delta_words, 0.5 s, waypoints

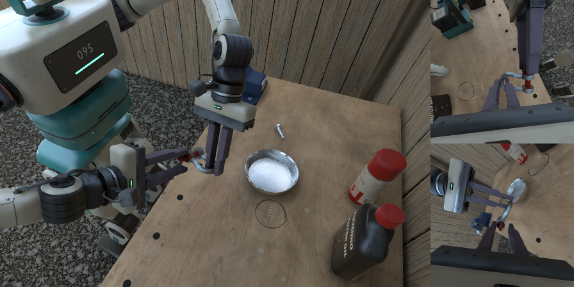R -87 480 360, 61 46 64, -10 85 -52, 34. L -8 489 345, -16 90 -41, -80 13 59, 16. Camera 641, -1 76 65, 100 1 0

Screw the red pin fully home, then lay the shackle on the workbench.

R left 35 up 25 near 44 tipnear 9 ccw 7 tipright 9 L right 1 down 8 away 3 tipaway 2 close 16
